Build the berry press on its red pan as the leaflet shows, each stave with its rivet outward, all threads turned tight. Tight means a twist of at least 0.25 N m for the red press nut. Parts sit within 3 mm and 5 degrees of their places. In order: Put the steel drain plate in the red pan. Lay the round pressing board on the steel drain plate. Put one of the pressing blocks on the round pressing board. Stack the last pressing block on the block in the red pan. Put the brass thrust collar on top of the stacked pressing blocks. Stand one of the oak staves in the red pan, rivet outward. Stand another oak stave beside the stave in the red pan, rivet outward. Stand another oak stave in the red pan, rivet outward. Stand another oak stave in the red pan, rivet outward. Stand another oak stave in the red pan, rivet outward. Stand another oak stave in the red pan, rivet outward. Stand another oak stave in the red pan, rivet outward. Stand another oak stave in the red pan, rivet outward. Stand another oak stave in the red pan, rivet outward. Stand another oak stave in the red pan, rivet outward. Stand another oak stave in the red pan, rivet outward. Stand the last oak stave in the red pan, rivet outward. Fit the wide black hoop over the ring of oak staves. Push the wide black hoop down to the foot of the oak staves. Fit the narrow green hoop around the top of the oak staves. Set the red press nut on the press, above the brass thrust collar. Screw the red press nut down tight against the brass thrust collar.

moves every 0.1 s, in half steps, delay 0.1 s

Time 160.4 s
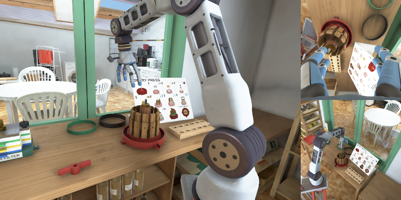C516 R475541464514598510436501577122t519431647i518569647m482569647r482430647e532463387

R425582587493476508500
R426588583493476508500
R432592578493474508500
R443608567493474508500
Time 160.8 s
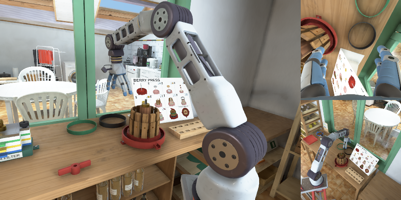C516 R458561483506600506422501563126t519426647i518574647m482574647r482426647e515482409

R456618552491476508500
R472624533492478506500
R482622520494478507500
R493590508496484505500
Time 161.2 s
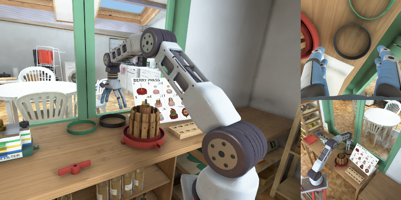C516 R452582491502600501414501551126t519426647i518574647m482574647r482426647e509494418

R499556502497492503500
R500526500499496502500
R500514500
R500506500
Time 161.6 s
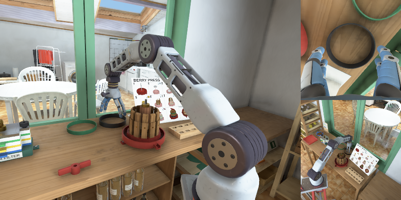C516 R451593492500600500411500545126t519426647i518574647m482574647r482426647e508500422

hold
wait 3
Rt500499499i500501499m500501499r500499499
Rt500491495i500509496m500509496r500491495
Rt500482488i500519489m500519489r500481489
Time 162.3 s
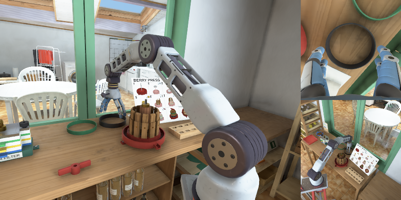C516 R451593492500600500411500546126t519425646i518575646m482575646r482425647e508500422

Rt500477483i500524484m500524484r500476484
Rt500481485i500520486m500520486r500480486
Rt500490491
hold
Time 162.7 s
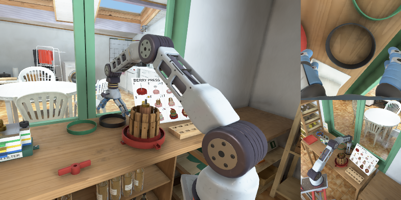C516 R451593492500600500411500546126t519400629i518600631m482599631r482401631e508500422

hold
hold
R500512500t500504503i500496502m500496502r500504502
R502524501t500507506i500492505m500492505r500508505
R502544501t500510508i500489506m500489506r500511506
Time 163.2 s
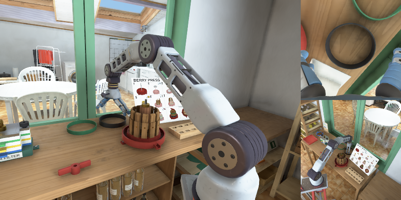C516 R451595492500600500411500546126t519401628i518600631m482600630r482401631e507500422

R501552502t500511509i500489507m500489507r500511507
R500550500t500511509i500489508m500489508r500511508
R500534500t500511508i500489508m500489508r500511508
R500518500t500511507i500488507m500488507r500512507
